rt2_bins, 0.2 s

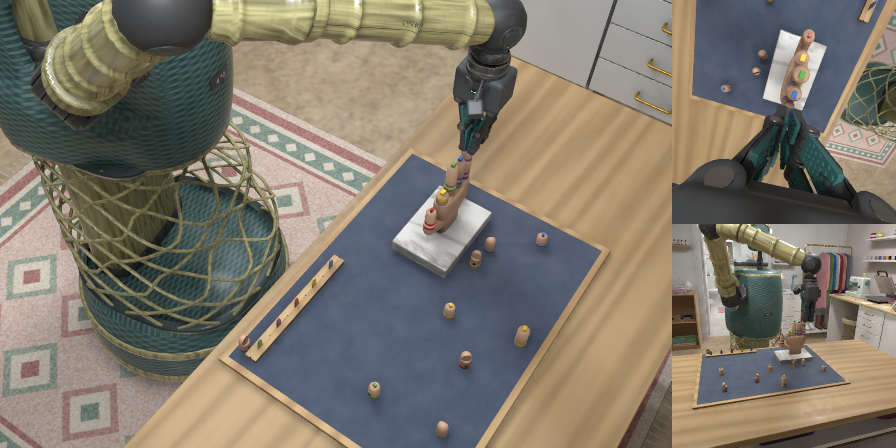R 717 -36 203, 1 0 -100, -99 17 -1, 3. Camera 912 -982 1168, -26 56 -79, 90 43 1

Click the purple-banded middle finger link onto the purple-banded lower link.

0 128 127 118 129 128 128 255
